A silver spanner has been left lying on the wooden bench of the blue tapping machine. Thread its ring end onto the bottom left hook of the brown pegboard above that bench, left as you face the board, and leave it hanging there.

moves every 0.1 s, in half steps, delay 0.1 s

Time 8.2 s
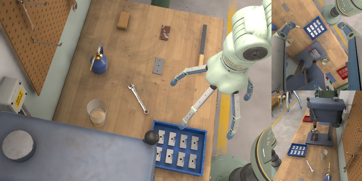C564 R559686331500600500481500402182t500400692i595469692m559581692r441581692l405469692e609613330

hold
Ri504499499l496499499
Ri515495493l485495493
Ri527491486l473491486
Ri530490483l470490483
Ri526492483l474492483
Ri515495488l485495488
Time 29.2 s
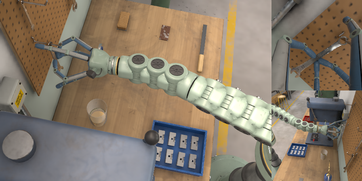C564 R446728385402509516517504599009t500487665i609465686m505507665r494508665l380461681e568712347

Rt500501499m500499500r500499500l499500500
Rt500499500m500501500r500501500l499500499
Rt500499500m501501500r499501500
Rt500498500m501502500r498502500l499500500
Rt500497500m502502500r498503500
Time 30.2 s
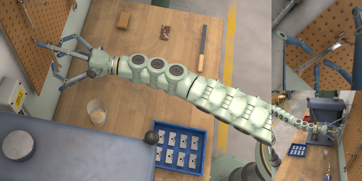C564 R446728385402509516517504599038t500474666i630458672m514520665r485520666l367457671e568712347

R508502497i505498495
R518502495
R536502492i503499497e521482479
R552504493i503499497l499500499e528462472
R550506495i503499497
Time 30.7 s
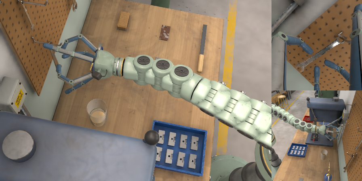C564 R451728384402508516516503599040t500474666i634456670m515521665r484521666l362455666e571711344

R538510497i505498495
R528506494i505498495
R528506492e511416539
R529502488i505498495e513426549
R529500490i505498495e521440551
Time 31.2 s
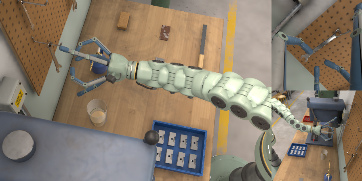C564 R461729383402507517518504598040t500474666i634457670m515521665r484521666l362455665e576698345

R540504491e530450560
R549504489e539456568
R544502491e536466562
R528498492e525478544
R514500497
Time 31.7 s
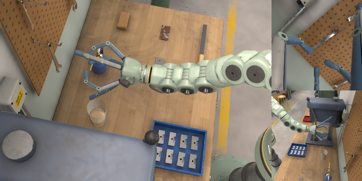C564 R472730380402508518518504598040t500474666i636456668m515521665r484521666l362455665e583686357

hold
R502500502
hold
hold
hold
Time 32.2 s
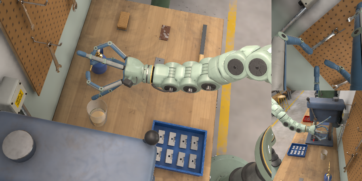C564 R473730380402509517517503599040t500474666i636456668m515521665r484521666l362455665e585685360

hold
hold
hold
hold
hold
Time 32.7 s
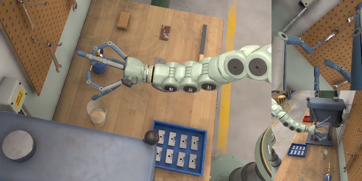C564 R473730380402509516517504599040t500474666i636456668m515521665r484521666l362455665e585685360

done
